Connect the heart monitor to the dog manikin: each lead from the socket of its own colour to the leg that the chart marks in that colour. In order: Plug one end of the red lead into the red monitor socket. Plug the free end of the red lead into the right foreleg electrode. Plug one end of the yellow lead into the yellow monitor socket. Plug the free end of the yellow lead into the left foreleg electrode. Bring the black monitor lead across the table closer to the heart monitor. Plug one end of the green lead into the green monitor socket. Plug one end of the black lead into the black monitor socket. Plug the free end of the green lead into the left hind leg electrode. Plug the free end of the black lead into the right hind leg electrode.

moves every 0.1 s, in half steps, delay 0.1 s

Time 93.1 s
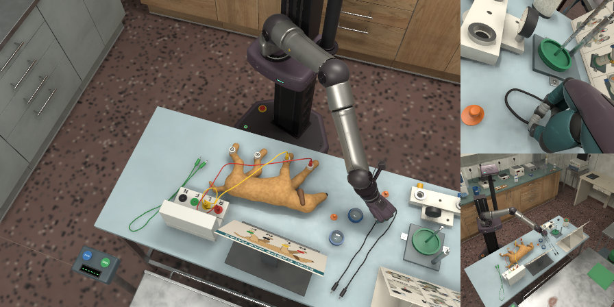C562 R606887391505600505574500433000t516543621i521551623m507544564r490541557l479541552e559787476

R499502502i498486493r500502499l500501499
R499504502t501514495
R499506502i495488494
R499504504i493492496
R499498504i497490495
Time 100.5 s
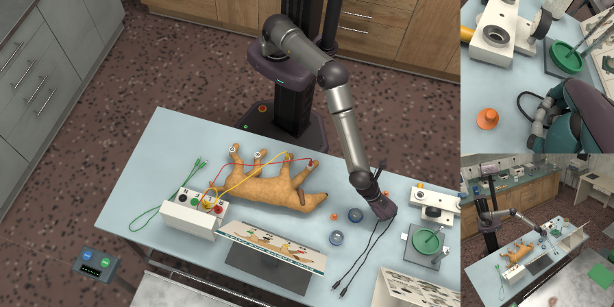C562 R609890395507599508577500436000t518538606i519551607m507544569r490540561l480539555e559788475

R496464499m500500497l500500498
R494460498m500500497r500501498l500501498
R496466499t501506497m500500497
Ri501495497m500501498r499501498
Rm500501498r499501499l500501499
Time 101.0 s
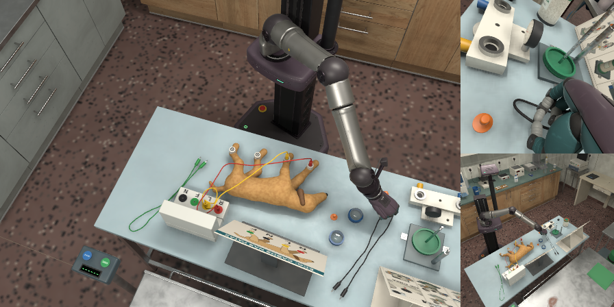C562 R609883394507599508577500436000t518538606i519551608m507544564r491541558l479540552e558784476

hold
Rt500506497r500502499l500501499
hold
R498486499l500501500
R497468497498502499500
R495438490492504498500e502468513
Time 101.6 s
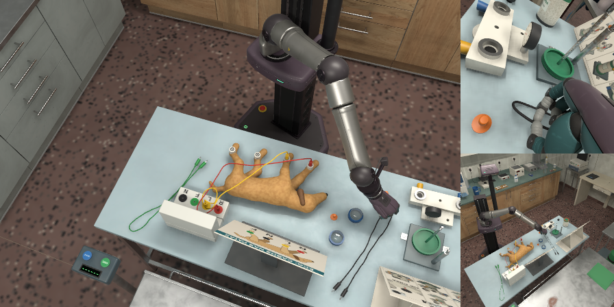C562 R609882394507599508577500436000t518538606i520551608m507545563r490543556l478542551e558783476

R492410483488506497500e500450521
R490388476482510497500e500436529
R490372472475514499500e499424537
R486364469468518501500e503420547
R486360469464522502500e505420556
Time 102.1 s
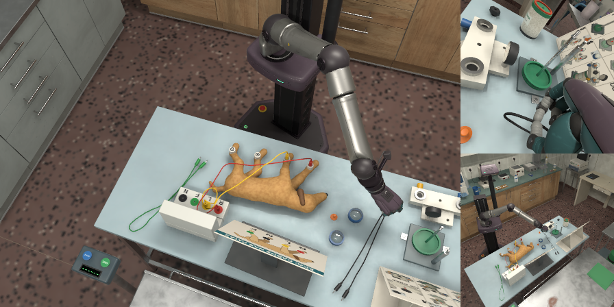C562 R607863389508600497572492432000t518538606i520551608m507545563r490543556l478542551e558770482

R486362471460524501500e508426559
R487366473458526500500e508432559
R488370476456526500500
R488372478454526499500
R488372478453524497500
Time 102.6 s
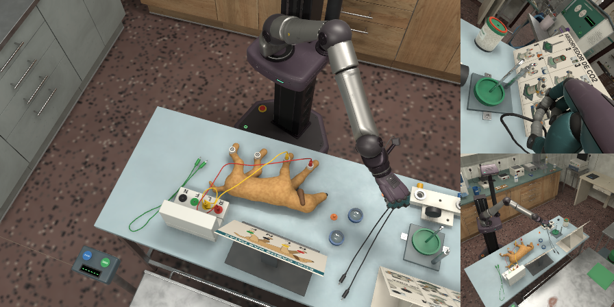C562 R604836382505595469560472425000t518538606i520551608m507545563r490543556l478542551e558755494

R487370480454524493500
R487368481455522491500
R486364483458518488500
R487358486458514486500
R489356486459512482500
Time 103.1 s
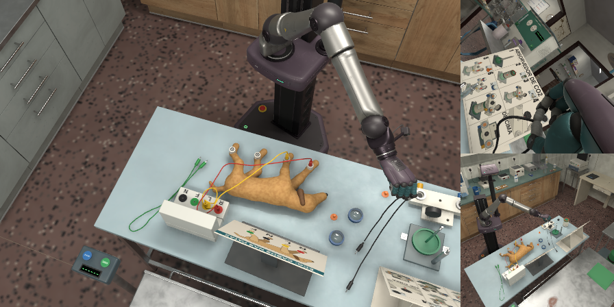C562 R602810376503581441547447430000t518538606i520551608m507545563r490543556l478542551e547746498

R491354489463510479500
R490356491463510477500
R489356495464508473500
R488354499465504471500
R485356502465502471500
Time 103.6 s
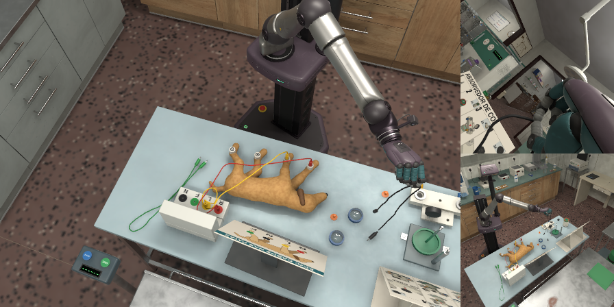C562 R600781373509562422532424443000t518538606i520551608m507545563r490543556l478542551e539741500

R482356505467500471500
R474358511469500472500
R464360515471500473500
R450364521472500475500
R436372527475502478500
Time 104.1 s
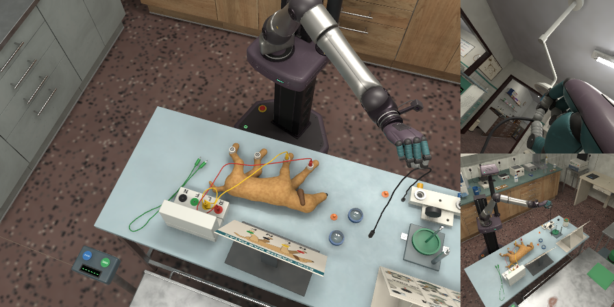C562 R596752373519541411516409461000t518538606i520551608m507545563r490543556l478542551e533737504

R421384535480504482500
R407396541485506487500
R395410546488508490500
R385422550492510493500
R379434550493512494500
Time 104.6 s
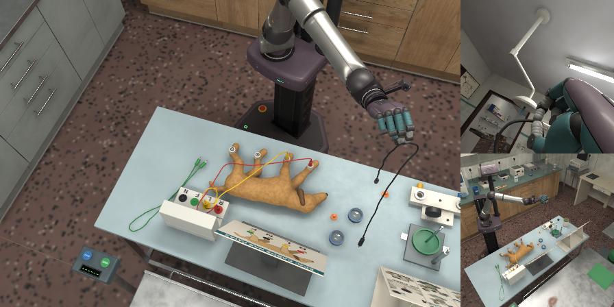C562 R579730380519527406504404473000t518538606i520551608m507545563r490543556l478542551e525730515

R374446553495514496500
R372454554497516497500
R369462555497518497500
R369466555499518498500
R369472557499520498500
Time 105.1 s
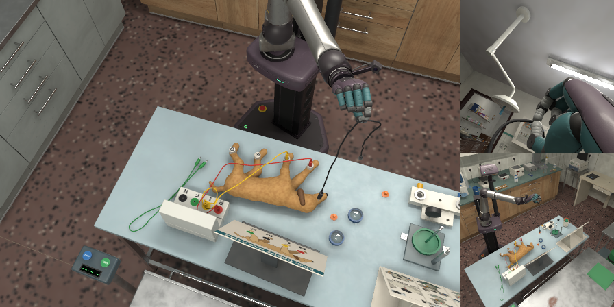C562 R553720390510524403499403476000t518538606i520551608m507545563r490543556l478542551e519724532

R367476557499520498500
R366482559499522498500
R366486559499522498500
R365490560498524499500
R367492561498524499500
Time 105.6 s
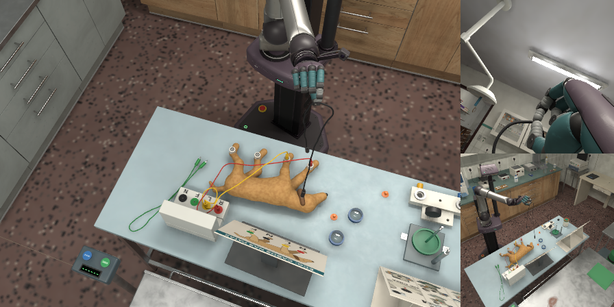C562 R527716401497523403494403477000t518538606i520551608m507545563r490543556l478542551e518723546

R369494564498526499500
R370496566500526500500
R371498568500528500500
R371502570500528500500
R374504573500528500500
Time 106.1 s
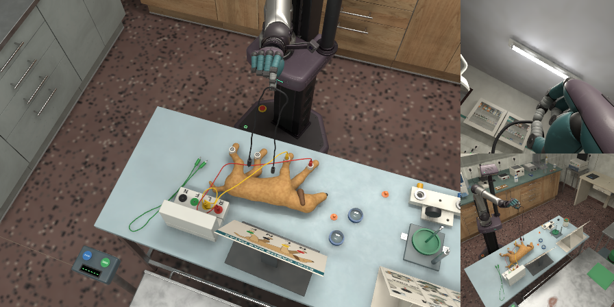C562 R500715413480522405490403479000t518538606i520551608m507545563r490543556l478542551e521723557

R374504575500528500500
R377506578500528500500
R380508581502530501500
R383510585502530501500
R385512587502532501500
